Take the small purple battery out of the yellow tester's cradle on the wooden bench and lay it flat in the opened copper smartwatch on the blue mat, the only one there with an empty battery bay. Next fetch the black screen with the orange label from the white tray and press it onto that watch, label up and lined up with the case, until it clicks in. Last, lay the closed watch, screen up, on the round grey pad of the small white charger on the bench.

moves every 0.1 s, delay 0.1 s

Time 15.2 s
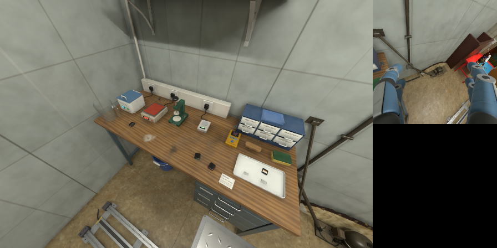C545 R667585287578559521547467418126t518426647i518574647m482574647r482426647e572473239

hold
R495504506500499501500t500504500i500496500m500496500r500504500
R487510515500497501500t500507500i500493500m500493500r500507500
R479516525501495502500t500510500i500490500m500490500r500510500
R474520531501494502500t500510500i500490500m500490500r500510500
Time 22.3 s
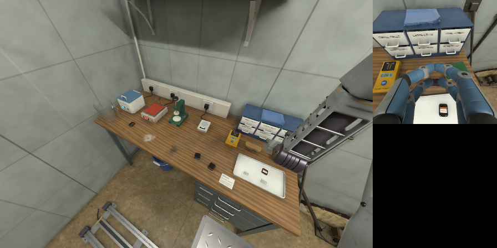C545 R617636342544564562582498443000t518493646i518506646m482513648r482489648e583502291

R533491467499505501500
R527493473500504501500
R520495480500503500500
R511497489
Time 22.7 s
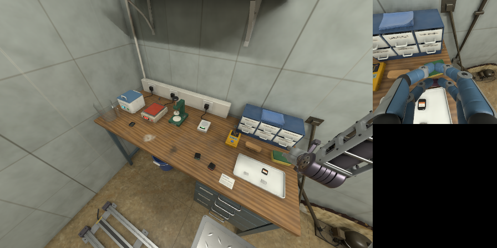C545 R630632328547566559579500438000t518493646i518506646m482513648r482489648e593497280

hold
hold
R500500500
hold
B500498499
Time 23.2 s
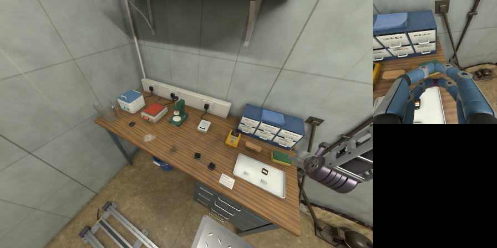C545 R633632325548565559578499437000t518493646i518506646m482513648r482489648e595497278

B500494498
B500489496
B500484495
B500479493
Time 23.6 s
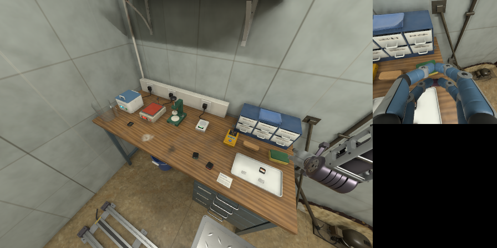C545 R633632325548565559578499437000t518493646i518506646m482513648r482489648e594496278

B500475492
B501471490
B501466488
B501462487
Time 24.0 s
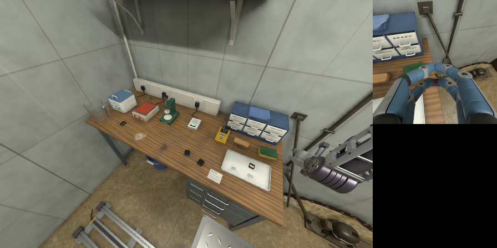C545 R633632325548566559578499437000t518493646i518506646m482513648r482489648e593496279

B502458486
B502454485
B503450483
B504447482
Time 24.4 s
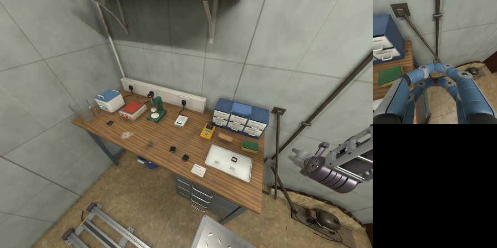C545 R633632325548566559578499437000t518493646i518506646m482513648r482489648e595496278

B505443481
B506440480
B507437478
B508434478
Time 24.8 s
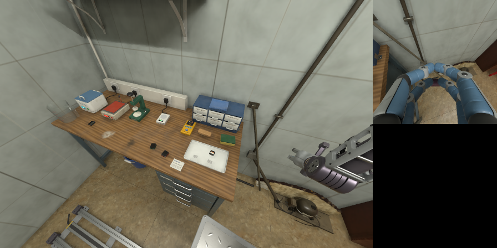C545 R633632325548566559578499437000t518493646i518506646m482513648r482489648e591497280

B510432477
B511430477
B512428476
B514426475
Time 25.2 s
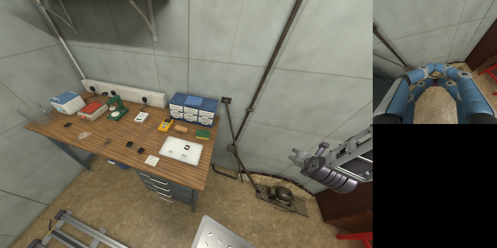C545 R633632325548566559578499437000t518493646i518506646m482513648r482489648e591497280

B516425474
B518425474
B519425475
B520424475
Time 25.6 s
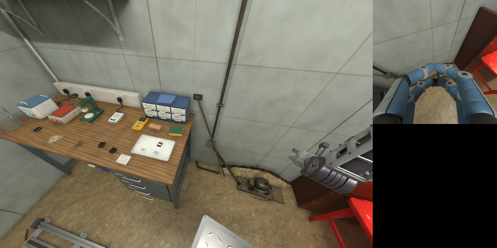C545 R633632325548566559578499437000t518493646i518506646m482513648r482489648e590496279

B522424474
B524425474
B525427474
B526428475
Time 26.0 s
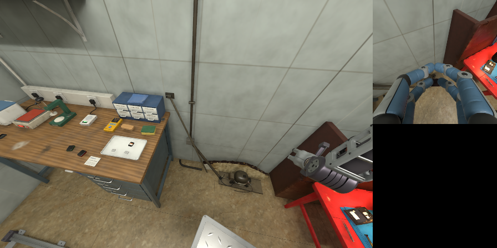C545 R633632325548566559578499437000t518493646i518506646m482513648r482489648e590497279

B526429475
B527431476
B528434476
B528436477
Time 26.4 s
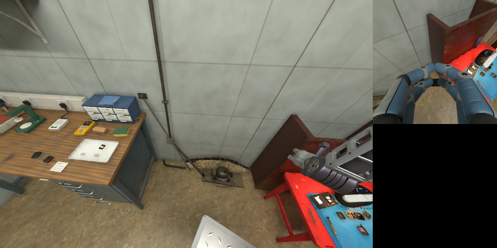C545 R633632325548566559578499437000t518493646i518506646m482513648r482489648e590496279

B528438477
B529441478
B528445479
B527448481
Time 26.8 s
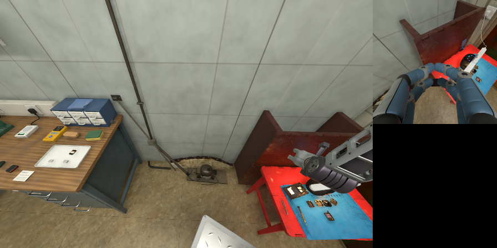C545 R633632325548566559578499437000t518493646i518506646m482513648r482489648e591496278

B526451482
B525455482
B524459483
B522462485
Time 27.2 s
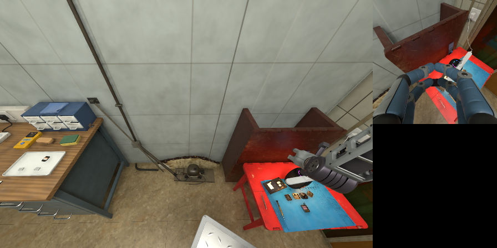C545 R633632325548566559578499437000t518493646i518506646m482513648r482489648e592496278

B521465487
B519470488
B517474489
B515477491
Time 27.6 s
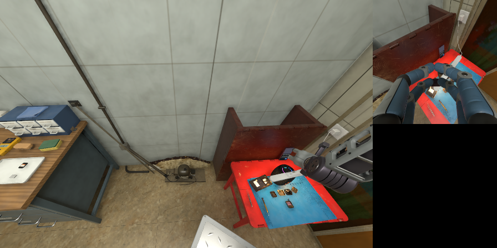C545 R633632325548566559578499437000t518493646i518506646m482513648r482489648e593497278

B513481492
B510485494
B507489495
B505493497
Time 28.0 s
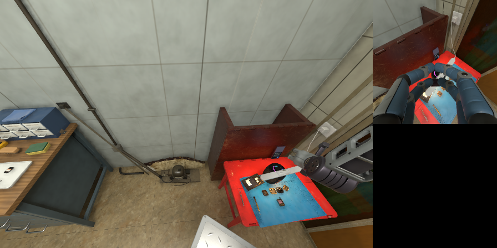C545 R633632325548566559578499437000t518493646i518506646m482513648r482489648e594497278

hold
hold
hold
hold
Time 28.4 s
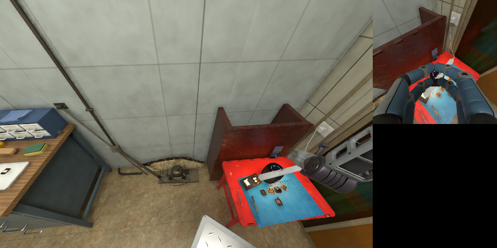C545 R633632325548566559578499437000t518493646i518506646m482513648r482489648e595496278

R510508501500501500500
R520517503499502501500
R530526504499503502500
R534529505499503501500
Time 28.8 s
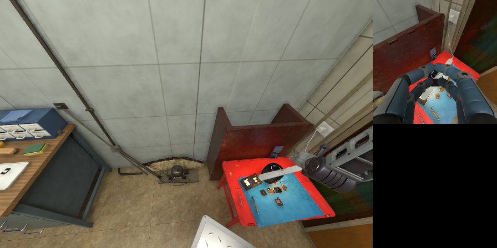C545 R639636326548566557577499436000t518493646i518506646m482513648r482489648e598500279

R538532505499503501500
R539532505
R539533505500502501500
R539534505500502500500
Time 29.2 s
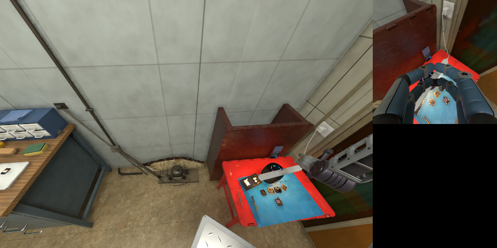C545 R655650328549568555574500433000t518493646i518506646m482513648r482489648e611512282

R539533505500502500500
R539533505500502499500
R537531505501502499500
R535530504
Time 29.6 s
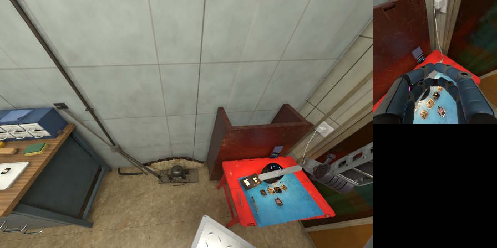C545 R671664330551567553573500431000t518493646i518506646m482513648r482489648e622527283

R530526504501501499500
R524521503
R518515503500500498500
R513510501
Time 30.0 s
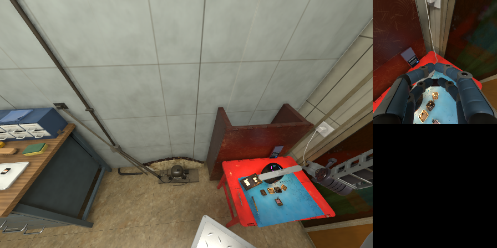C545 R683674331552566554572500430000t518493646i518506646m482513648r482489648e630540283

R506506501
R502502500501501500500
hold
R500500500500500500500
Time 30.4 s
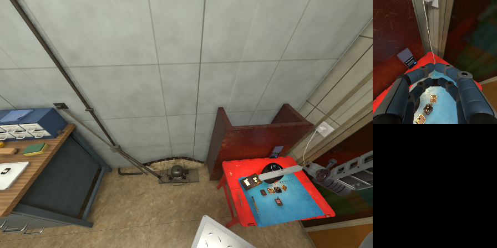C545 R685676331553566554571500430000t518493646i518506646m482513648r482489648e632543283

hold
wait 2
R497512495
R494524490
R491537486
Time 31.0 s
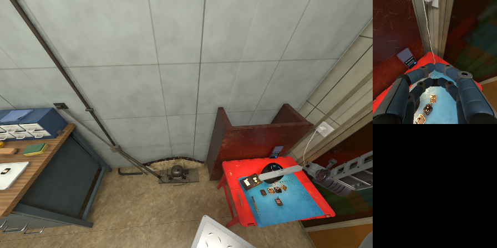C545 R685677331553566554572499430000t518493646i518506646m482513648r482489648e632545283

R489542484
R489548485
R490549487500501500500
R491550493
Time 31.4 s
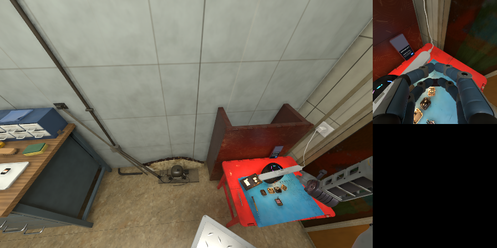C545 R681695325553566554572499430000t518493646i518506646m482513648r482489648e636559283

R492550499
R493549505
R495545507
R496537507
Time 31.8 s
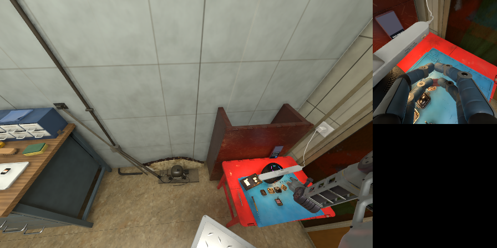C545 R677715324553566553571499430000t518493646i518506646m482513648r482489648e636580285

R497530505
R498521503
R499514502
hold
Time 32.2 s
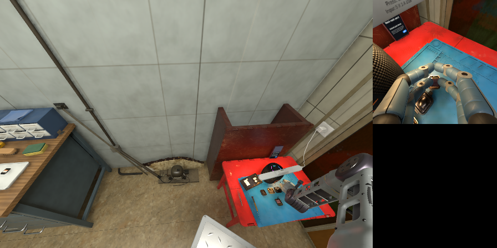C545 R676729326553566553571499430000t518493646i518506646m482513648r482489648e633593286

hold
R500500500
hold
hold
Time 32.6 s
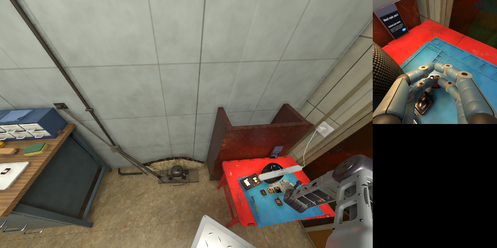C545 R676730326553566553571499430000t518493646i518506646m482513648r482489648e633595286

hold
R499503501
R499507501
R499508501
R500505500501500499500
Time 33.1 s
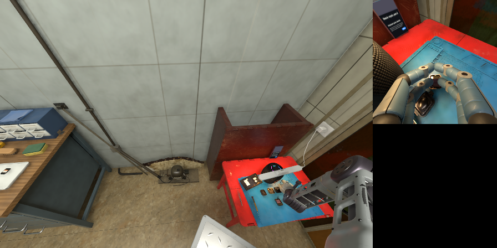C545 R676732327553566553571499430000t518493646i518506646m482513648r482489648e633596286

R500504500
R500503500500500500500
hold
hold
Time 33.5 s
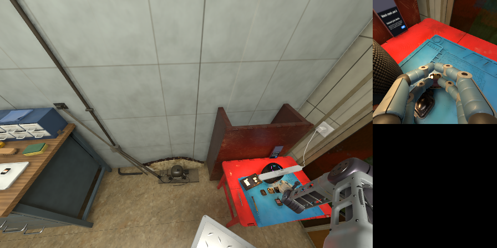C545 R676733327554565554571499430000t518493646i518506646m482513648r482489648e632598286

hold
Rt500499500i500500499m500494497r500505497
Rt500495500i500505500m500498498r500500498
Rt500492501i500508501m500502499r500497499
Ri500508501m500502499r500496499
hold
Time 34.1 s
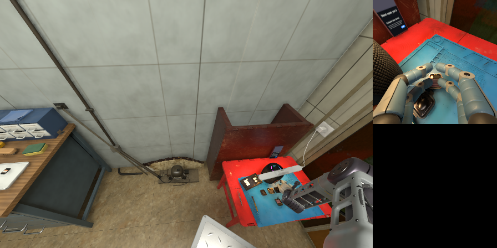C545 R676734327554565553571499430008t518487646i518511646m482513647r482487647e632598286

Rr500498500
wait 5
R500498500
R501486497
R502472494
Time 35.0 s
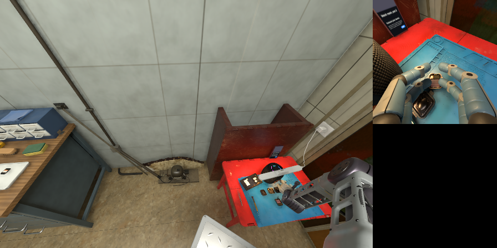C545 R676733327554565553571499430014t518485647i518515646m482515647r482485646e632598286

R504459491
R506452488499499501500
R507447487
R506446487
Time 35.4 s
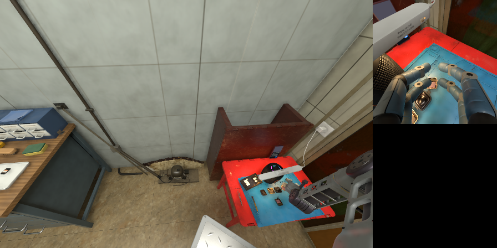C545 R677718323553566553571499430014t518485647i518515646m482515647r482485646e636582284

R505446489
R504445491
R499445491500501501500
R494445490500502501500
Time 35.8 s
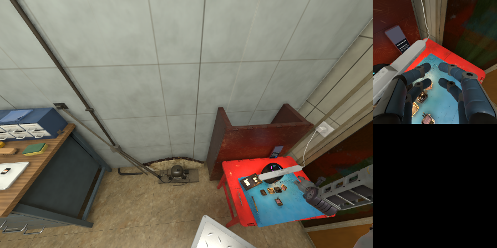C545 R679695318553566553572499430014t518485647i518515646m482515647r482485646e638559280

R489447489500502501500
R485448489499503501500
R482449488499503501500
R479450487499503501500
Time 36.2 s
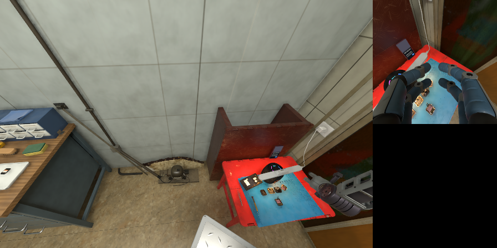C545 R675673314554567551569500428014t518485647i518515646m482515647r482485646e633536276

R477452486500504500500
R476452487500504500500
R476454487500504500500
R477456487501504499500
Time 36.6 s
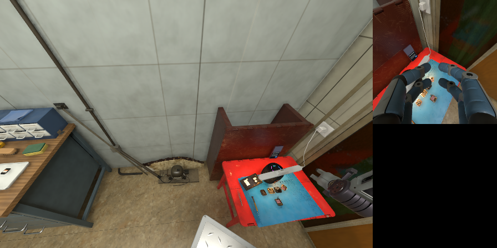C545 R666652308556568548565500424014t518485647i518515646m482515647r482485646e622515272

R480463489501503499500
R484469491501502499500
R488478494
R492485496500501499500
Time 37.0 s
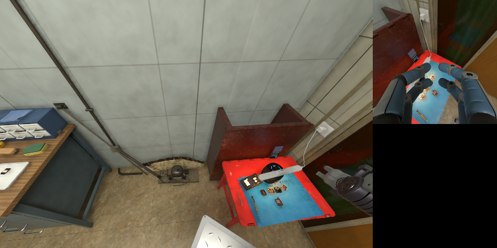C545 R657636303559566546562500421014t518485647i518515646m482515647r482485646e611500267

R496493498
hold
hold
hold
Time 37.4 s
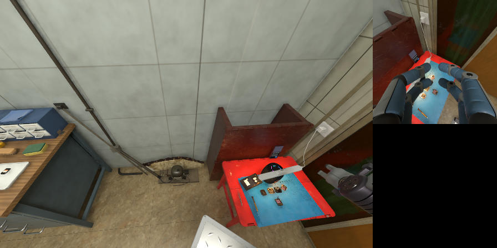C545 R655632302560566546561500421014t518485647i518515646m482515647r482485646e607496266

hold
B498502503
B496505509
B493510517
B491514524
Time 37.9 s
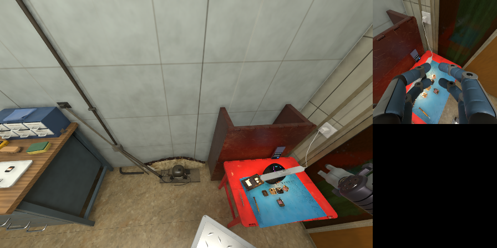C545 R655632302560566546561500421014t518485647i518515646m482515647r482485646e608497265

B488518531
R500500500 B486522537
B484527543
B482533549
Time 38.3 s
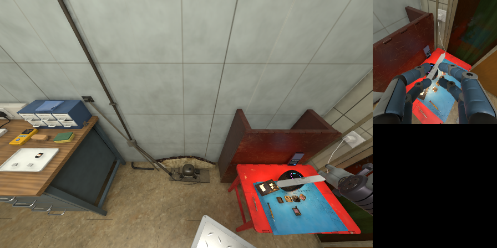C545 R655632302560566546561500421014t518485647i518515646m482515647r482485646e610497264

B480538555
B479543560
B480548565
B481554569
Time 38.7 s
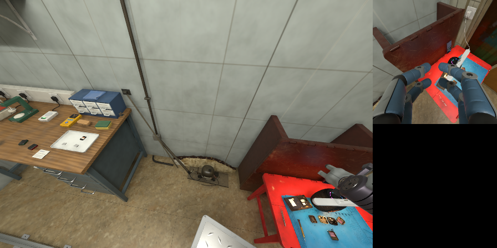C545 R655632302560566546561500421014t518485647i518515646m482515647r482485646e612497263

B481559573
B483564576
B486568579
B490572582
